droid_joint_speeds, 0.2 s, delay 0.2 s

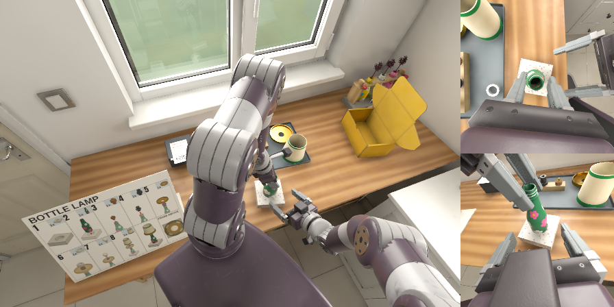R joints -34 41 74 56 -50 -56 7, 349 177 109, 15 87 -47, 99 -17 0, 94. L joints 27 17 55 108 120 25 -2, 360 249 150, 36 -23 -90, -56 -83 -1, 43. Torso joints 903. Base. Head 50 56. Camera -12 56 897, 36 43 -83, 76 -64 0

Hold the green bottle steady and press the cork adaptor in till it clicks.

[-0.01, 0.03, -0.02, -0.02, 0.00, 0.01, 0.01, 0.00, 0.07, -0.06, -0.56, 0.36, -0.42, -0.12, 0.59, 0.54, -0.001, 0.000, 0.000, 0.00, 0.00, 0.00]
